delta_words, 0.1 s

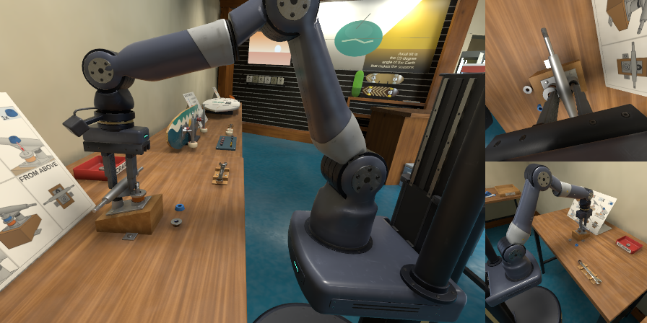R -241 225 458, 0 100 0, -100 0 -1, 30. Base. Camera 323, 2 33 94, 100 -7 0

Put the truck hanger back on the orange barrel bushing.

R up 2 tipaway 0 open 5 B500500500
